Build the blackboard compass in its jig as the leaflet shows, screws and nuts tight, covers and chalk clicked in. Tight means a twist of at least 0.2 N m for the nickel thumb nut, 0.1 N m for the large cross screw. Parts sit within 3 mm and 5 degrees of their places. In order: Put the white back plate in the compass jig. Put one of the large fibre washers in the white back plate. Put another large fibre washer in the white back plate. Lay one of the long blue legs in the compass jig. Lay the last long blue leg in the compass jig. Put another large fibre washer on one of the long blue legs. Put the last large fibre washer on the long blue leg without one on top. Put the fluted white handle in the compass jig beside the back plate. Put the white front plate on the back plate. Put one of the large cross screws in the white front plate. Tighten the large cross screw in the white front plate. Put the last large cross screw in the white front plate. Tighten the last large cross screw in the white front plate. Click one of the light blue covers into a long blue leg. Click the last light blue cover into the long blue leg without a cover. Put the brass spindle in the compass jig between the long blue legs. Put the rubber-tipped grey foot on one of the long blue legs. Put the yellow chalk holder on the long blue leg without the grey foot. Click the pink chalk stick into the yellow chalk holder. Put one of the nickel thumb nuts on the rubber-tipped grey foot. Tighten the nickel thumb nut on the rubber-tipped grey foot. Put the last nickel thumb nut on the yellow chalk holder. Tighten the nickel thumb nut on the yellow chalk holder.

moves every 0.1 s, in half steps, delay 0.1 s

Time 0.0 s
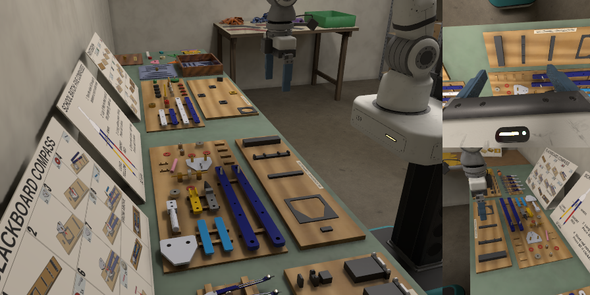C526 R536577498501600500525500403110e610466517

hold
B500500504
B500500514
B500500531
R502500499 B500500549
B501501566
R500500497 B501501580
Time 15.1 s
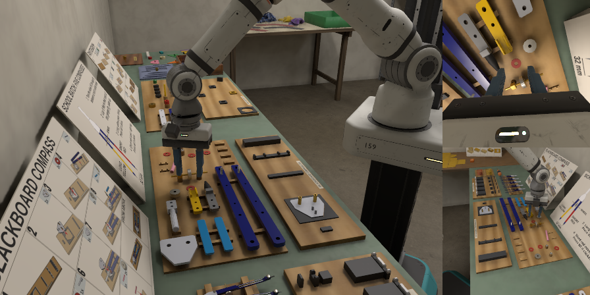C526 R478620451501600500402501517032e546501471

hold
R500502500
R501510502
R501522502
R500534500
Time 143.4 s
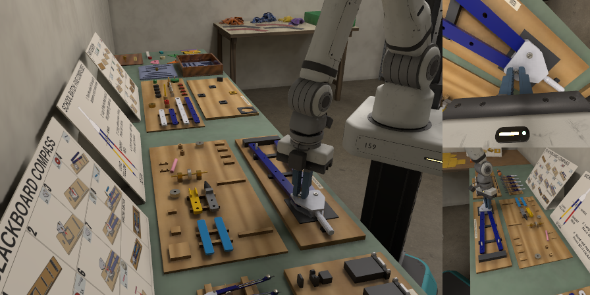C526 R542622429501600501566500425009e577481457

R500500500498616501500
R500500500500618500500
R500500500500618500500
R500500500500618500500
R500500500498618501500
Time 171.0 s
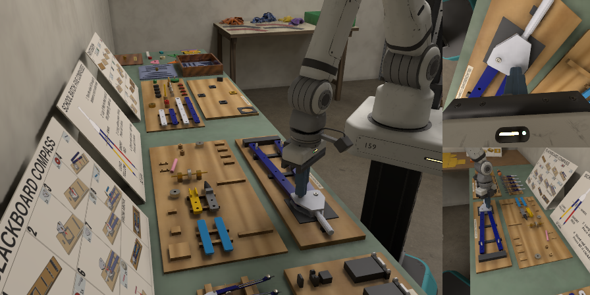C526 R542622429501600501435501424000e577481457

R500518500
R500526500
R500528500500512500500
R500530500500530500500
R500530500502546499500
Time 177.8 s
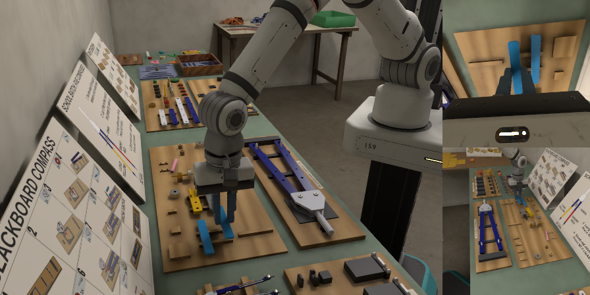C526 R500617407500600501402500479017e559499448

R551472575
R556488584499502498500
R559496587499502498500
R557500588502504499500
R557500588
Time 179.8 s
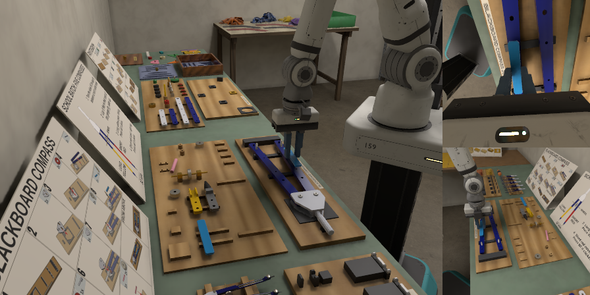C526 R545620474501600500401501486017e576474482

hold
R500506500
R501510502
R501510502
R500508500
R500508500
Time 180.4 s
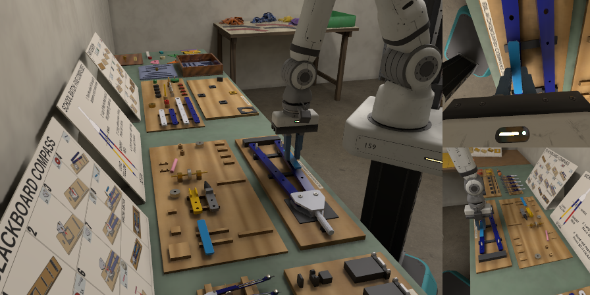C526 R546622475501600500401501486017e574475481

R498512501
R500512500
R500512500
hold
hold
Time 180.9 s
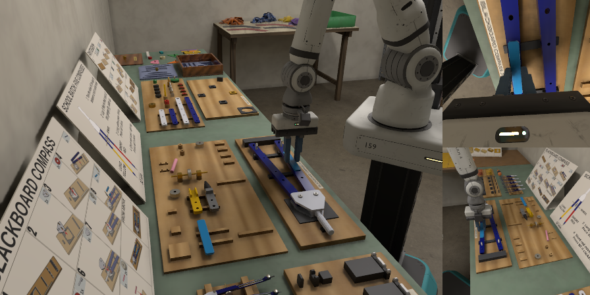C526 R545624475500600500401500486017e572476481

R500504500
R500498500
R500496500
R500494500
hold
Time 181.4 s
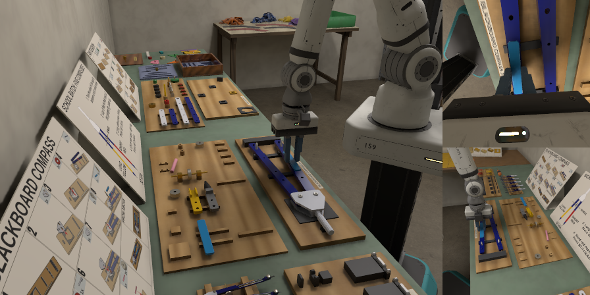C526 R545623475501600500401501486017e573476481

hold
hold
R500502500
R500506500
hold
hold
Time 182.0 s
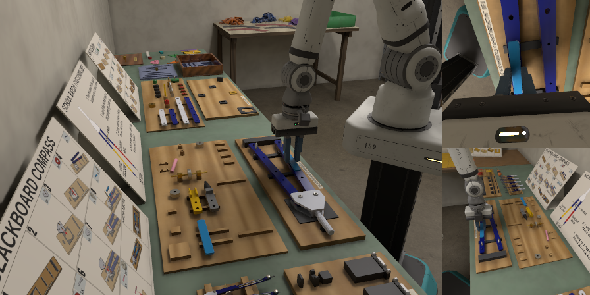C526 R545624475501600500401501486017e572476481

R500502500500500500514
R500502500500500500509
hold
R500502500
R500498500
R500486500
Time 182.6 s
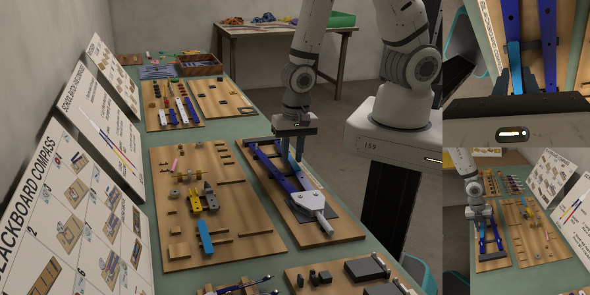C526 R545624475501600500401501486026e572476481

R497474497
R487464482
R470462462
R453472440500498500500
R442488423
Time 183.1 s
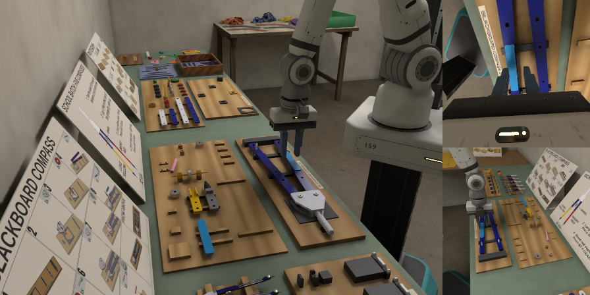C526 R541616469500600500401501485026e578473479

R437498417500498500500
R435500416500498500500
R437500417500496500500
R437500417
R434500417
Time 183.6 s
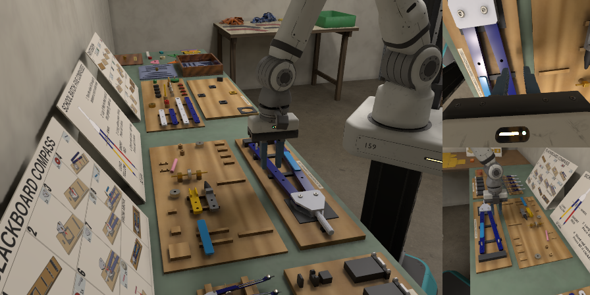C526 R525616448501600501401501483026e570480468

R434498417498498501500
R437498417498496501500
R437500417
R435500416
R434500417498498501500
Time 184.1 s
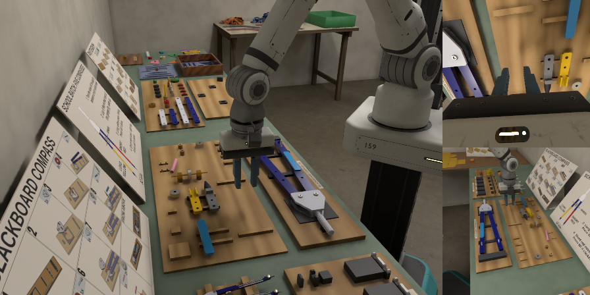C526 R508616426500600501402501481026e562491457

R437500417498496501500
R436500420
R443506428500498500500
R452512438
R470518460
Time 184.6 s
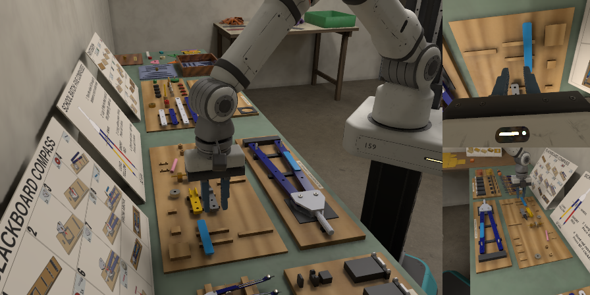C526 R492617406501600501402501479026e554505447

R486522481
R496516495
hold
hold
hold
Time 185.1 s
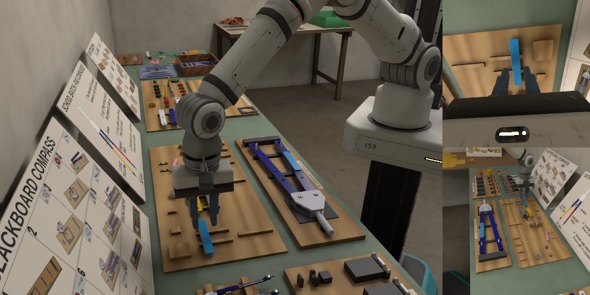C526 R489620402500600501402500479026e552509445

hold
R500506500
R500516500
R500526500
R500530500
R500526500
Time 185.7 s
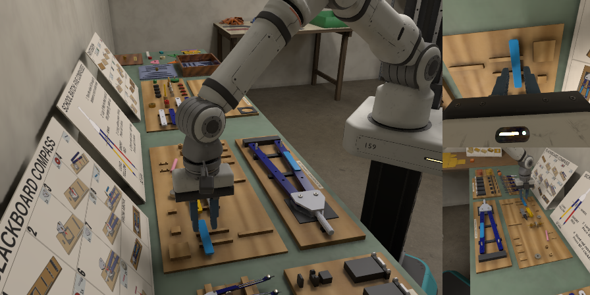C526 R489624402500600501402501479026e551511444

R500518500
R500510500
hold
hold
hold
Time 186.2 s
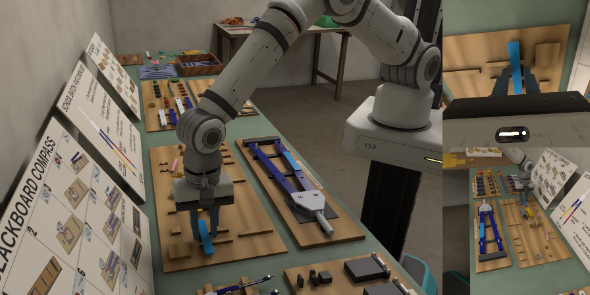C526 R489628402500600501402500479026e550513444

R500500500500500500474
hold
hold
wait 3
R500492500
R500478500
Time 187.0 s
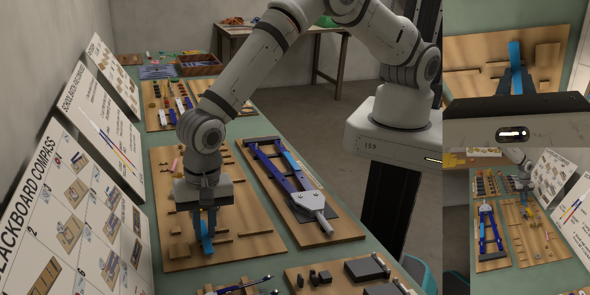C526 R489628402500600501402500479017e550513444

R504458507
R510438515
R521436537499498498500
R538456565
R552478587500498500500
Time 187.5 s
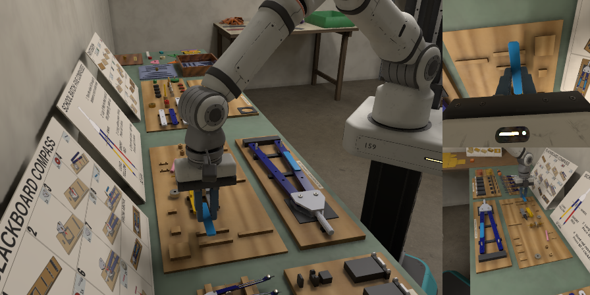C526 R492616407500600500402500478017e556501450

R558492595500498500500
R558496595500496500500
R557500596
R557500596502498499500
R557500596502498499500
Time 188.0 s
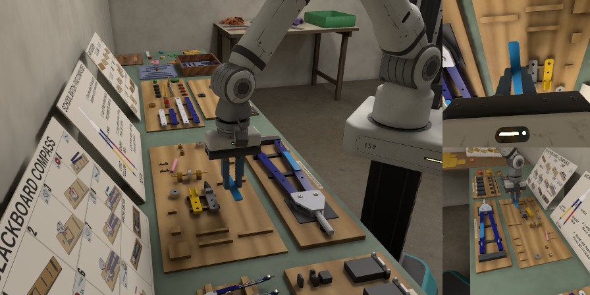C526 R507614432500600499403500476017e564486463

R555500595502496499500
R557500596
R557500596
R557498596500498500500
R553504589500496500500
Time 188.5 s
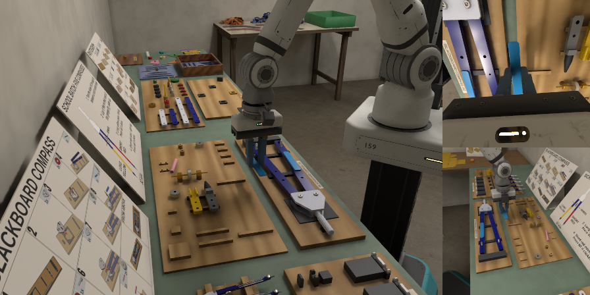C526 R521614457501600499403500474017e572477476

R547516576
R533528553503498500500
R516532528
R505526509
hold
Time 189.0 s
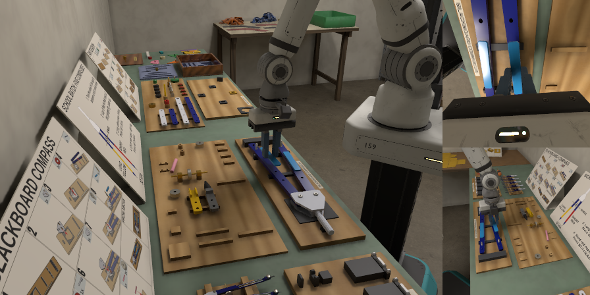C526 R530619471500600500404500472017e570477481

R500502500
hold
hold
R500506500
R500512500
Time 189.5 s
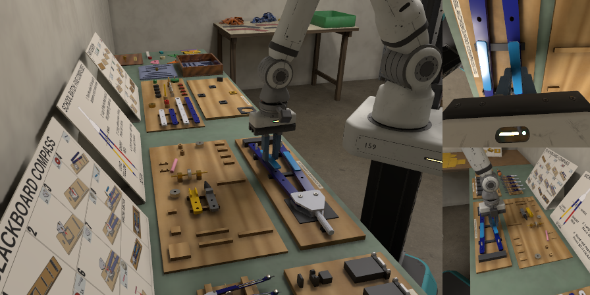C526 R530620471500600500404500472017e570478480

R500512500
R500508500
R500508500
R500510500
R500512500
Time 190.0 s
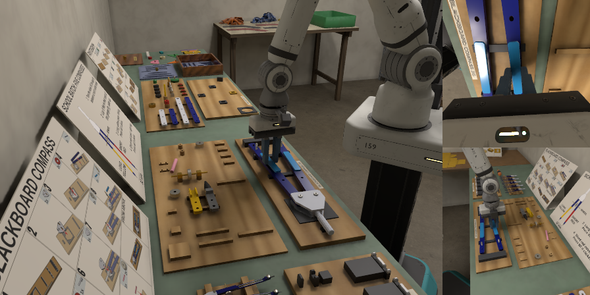C526 R530623471500600500404500472017e567479480

R500512500
hold
hold
R500504500
R500498500
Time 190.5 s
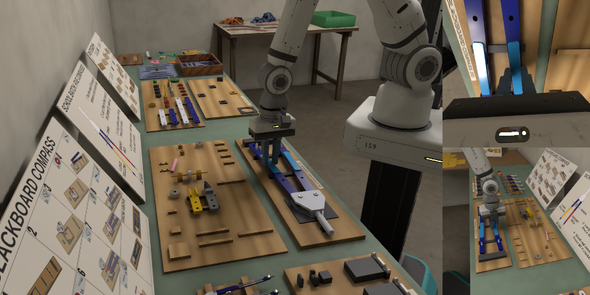C526 R530624471500600500404500472017e567480480

R500496500
R500494500
hold
hold
hold
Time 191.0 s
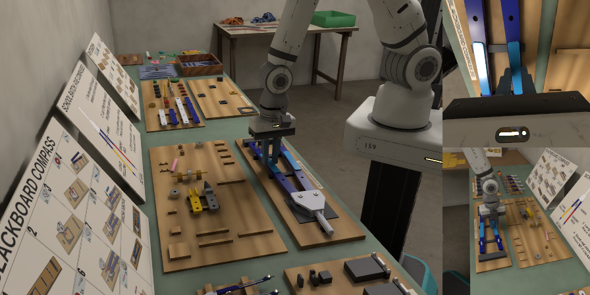C526 R530623471500600500404500472017e567479480

R500502500
R500506500
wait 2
R500502500500500500515
R500502500500500500506
hold
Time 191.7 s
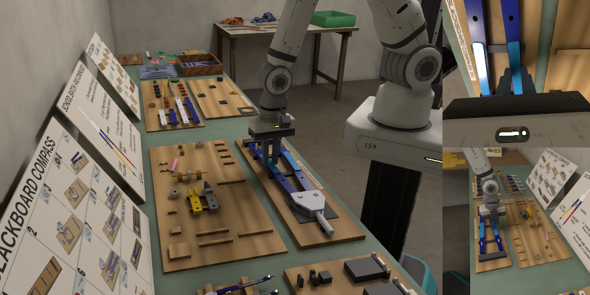C526 R530624471500600500404500472017e567480480

hold
R501498502
R500486500
R494472500
R471460494500502500500
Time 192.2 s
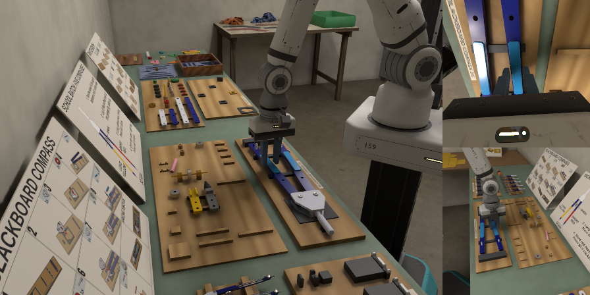C526 R530622471500600500404500472023e569478480

R444462490
R413476485500504500500
R395490482
R388498480500504500500
R388500480500504500500
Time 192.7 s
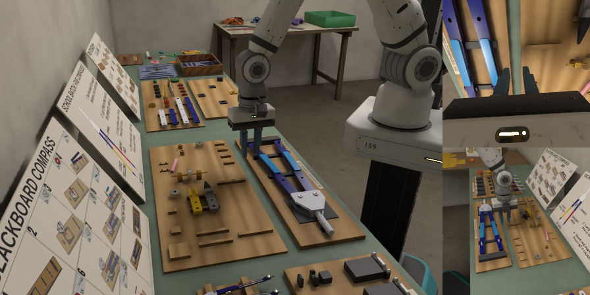C526 R508616467501600500403501475023e563483480

R389500482500504500500
R391500481500504500500
R399504481
R412508484498502501500
R440514491
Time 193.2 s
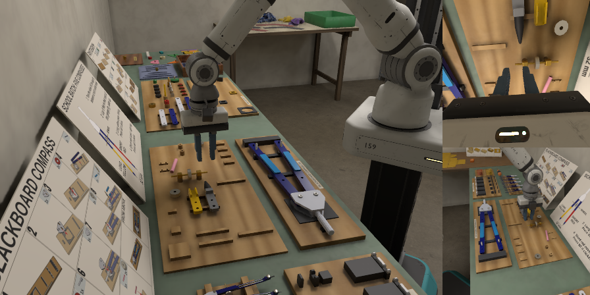C526 R483616463501600500403501477023e549496477

R468518496
R487514498
hold
hold
hold
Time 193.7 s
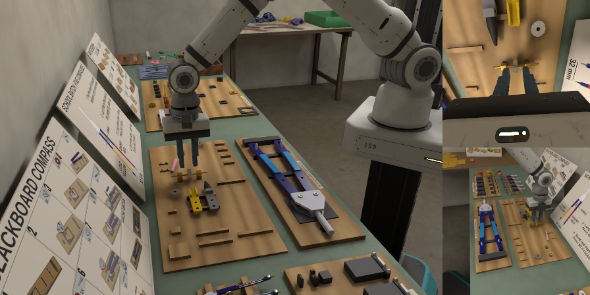C526 R476619462501600500403501478023e545500477

R501510502500502500492
R501520502
R501526502
R500524500
R500516500
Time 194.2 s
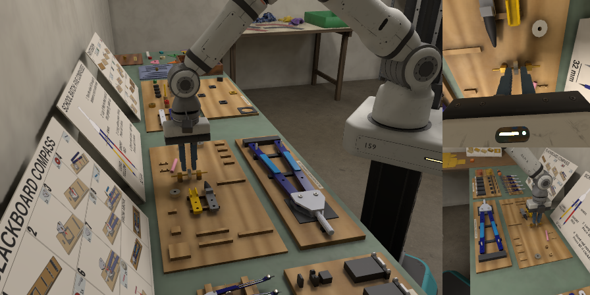C526 R477623462501600500402501479015e543502476

R500506500
hold
hold
hold
R500500500500500500485
hold
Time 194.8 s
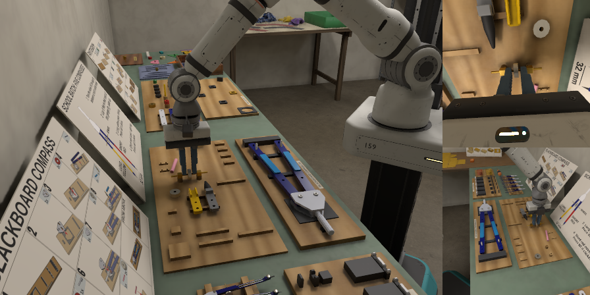C526 R477625462501600500402501479015e543503476

hold
hold
R500498500
R500490500
R500480500
R500470500
